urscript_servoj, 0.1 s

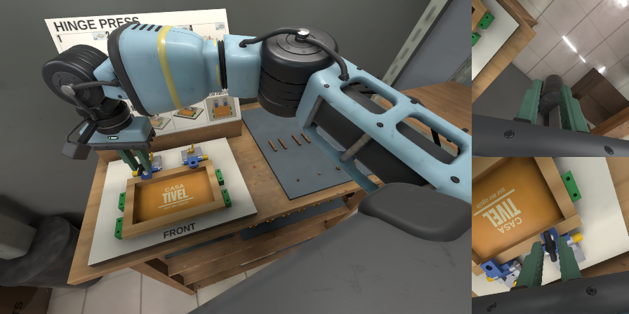R joints 130 0 -97 69 -77 88 -88, 537 52 98, -1 0 -100, 40 92 0, 20. L joints 145 63 -83 116 -66 111 -97, 401 308 244, 0 0 -100, -42 91 0, 25. Torso joints 372. Base. Head -26 48. Camera 197 -35 422, 60 -29 -74, -44 -90 0
servoj([2.2744, 0.0026, -1.6865, 1.2113, -1.3485, 1.5344, -1.5380]) # right
rq_move(208) # right
servoj([2.5260, 1.0957, -1.4469, 2.0269, -1.1443, 1.9344, -1.6849]) # left
rq_move(197) # left
set_torso([0.372])
set_base([0.000, 0.000, 0.0000])
set_head([-0.4547, 0.8380])

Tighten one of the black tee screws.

servoj([2.2700, 0.0038, -1.6883, 1.2189, -1.3566, 1.5291, -1.5689]) # right
set_base([0.000, 0.000, 0.0002])
set_head([-0.4522, 0.8381])
